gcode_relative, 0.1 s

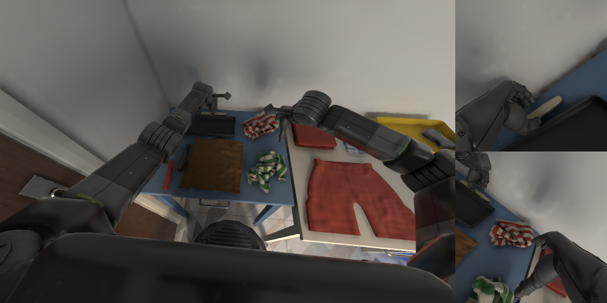R 511 -167 912, 0 0 -100, 100 0 0, 96, tips 15 -12 123, 21 106 124, 4 106 125, -13 107 122, -28 104 102. L 721 139 800, 3 0 -100, -100 1 -3, 32, tips 15 -23 125, 21 -70 125, 4 -70 125, -12 -71 122, -28 -73 109. Base. Head 5 55. Camera 82 5 1377, 54 5 -84, 9 -100 0

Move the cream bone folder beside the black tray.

T2 G91 G1 X0.0 Y0.0 Z0.0 A0.0 B0.0 C0.0 S31.9
